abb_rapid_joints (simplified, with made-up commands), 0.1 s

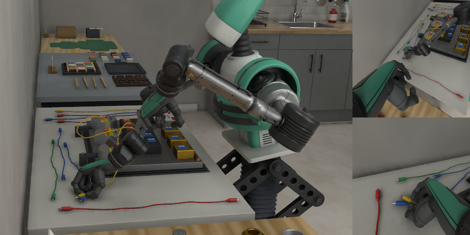R joints 78 -12 -89 60 20 -78 133, 600 185 -3, 36 39 -85, 75 -67 0, 1, tips 18 34 105, 19 57 106, 6 43 72, -10 41 64, -21 39 57. L joints 64 82 -26 98 116 -103 -8, 397 369 258, -42 -13 -90, -73 64 25, 11, tips 17 -28 107, 18 -66 108, 6 -43 74, -10 -40 66, -21 -39 59. Torso joints 196. Base. Camera 705 1623 680, -24 -93 -29, -97 24 4
T_ROB_R: MoveAbsJ [77.8,-11.5,-89.1,60.1,20.0,-77.9,133.5], v10, fine, tool0;
T_ROB_R: g_MoveTo 0.6;
T_ROB_R: Set_thumb [17.6,34.5,104.5];
T_ROB_R: Set_index [18.7,57.1,105.8];
T_ROB_R: Set_middle [6.2,43.0,71.7];
T_ROB_R: Set_ring [-10.1,40.5,63.9];
T_ROB_R: Set_little [-21.0,39.1,57.1];
T_ROB_L: MoveAbsJ [64.3,81.8,-25.9,98.1,116.3,-103.1,-8.3], v10, fine, tool0;
T_ROB_L: g_MoveTo 11.4;
T_ROB_L: Set_thumb [17.4,-28.1,106.7];
T_ROB_L: Set_index [17.6,-65.7,107.6];
T_ROB_L: Set_middle [6.2,-43.3,73.8];
T_ROB_L: Set_ring [-9.6,-40.2,66.1];
T_ROB_L: Set_little [-21.4,-38.8,59.2];
Set_torso [195.8];
Set_base [0.0,0.0,0.0];

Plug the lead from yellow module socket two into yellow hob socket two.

T_ROB_R: MoveAbsJ [77.8,-11.6,-89.1,59.9,19.9,-77.8,133.5], v10, fine, tool0;
T_ROB_R: g_MoveTo 0.0;
T_ROB_R: Set_thumb [18.6,39.8,102.8];
T_ROB_R: Set_index [19.3,52.1,103.6];
T_ROB_R: Set_middle [6.2,43.0,68.7];
T_ROB_R: Set_ring [-10.1,40.6,61.8];
T_ROB_R: Set_little [-20.3,40.1,55.7];
T_ROB_L: g_MoveTo 11.7;
T_ROB_L: Set_index [17.2,-65.6,107.7];
T_ROB_L: Set_middle [6.1,-43.4,74.0];
T_ROB_L: Set_ring [-9.6,-40.6,66.0];
T_ROB_L: Set_little [-21.3,-38.8,59.2];
